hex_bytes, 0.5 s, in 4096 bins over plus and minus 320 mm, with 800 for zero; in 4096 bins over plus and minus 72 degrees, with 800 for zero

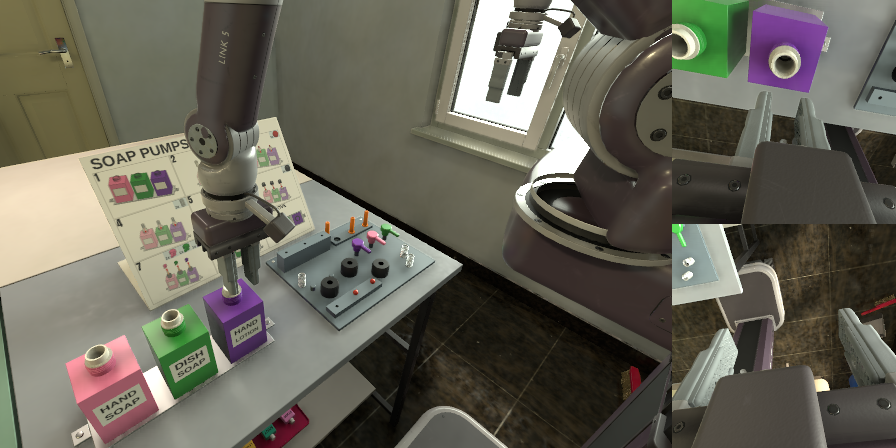R 379 157 782, 1 100 0, 73 -1 68, 94. L -126 357 379, -1 100 -1, 74 2 67, 24. Base. Camera 519, 3 55 83, 100 -5 0

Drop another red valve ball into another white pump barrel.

80180380180080080000077FB638D4800800800BF7800800800
